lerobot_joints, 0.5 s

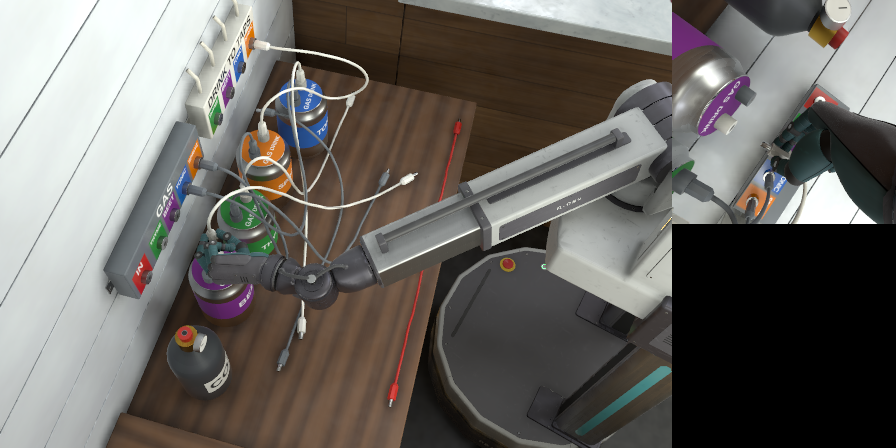R joints -53 78 167 -94 -43 14, 658 510 1031, 88 -47 -12, 47 88 -2, 11, tips 15 33 122, 24 59 122, 7 59 123, -8 28 65, -17 31 56. Torso joints 709. Base. Camera 150 905 2155, 26 -42 -87, -85 -53 0
{"j1.pos": -52.7, "j2.pos": 77.9, "j3.pos": 167.0, "j4.pos": -93.7, "j5.pos": -43.3, "j6.pos": 14.2, "grip.pos": 12, "thumb_x.pos": 15.1, "thumb_y.pos": 32.9, "thumb_z.pos": 122.2, "index_x.pos": 23.9, "index_y.pos": 58.7, "index_z.pos": 122.1, "middle_x.pos": 7.4, "middle_y.pos": 59.3, "middle_z.pos": 122.9, "ring_x.pos": -7.8, "ring_y.pos": 28.5, "ring_z.pos": 64.5, "little_x.pos": -16.7, "little_y.pos": 31.2, "little_z.pos": 56.3, "t1.pos": 708.5, "forward.pos": 0.0, "left.pos": 0.0, "turn_left.pos": 0.0}

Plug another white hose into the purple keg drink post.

{"j1.pos": -52.3, "j2.pos": 76.9, "j3.pos": 171.1, "j4.pos": -94.9, "j5.pos": -43.0, "j6.pos": 15.8, "grip.pos": 0, "thumb_x.pos": 16.1, "thumb_y.pos": 55.1, "thumb_z.pos": 113.0, "index_x.pos": 21.5, "index_y.pos": 48.9, "index_z.pos": 119.5, "middle_x.pos": 6.0, "middle_y.pos": 48.1, "middle_z.pos": 117.7, "ring_x.pos": -8.0, "ring_y.pos": 28.6, "ring_z.pos": 62.9, "little_x.pos": -16.2, "little_y.pos": 31.2, "little_z.pos": 57.1, "t1.pos": 708.5, "forward.pos": 0.1, "left.pos": 0.0, "turn_left.pos": 0.0}
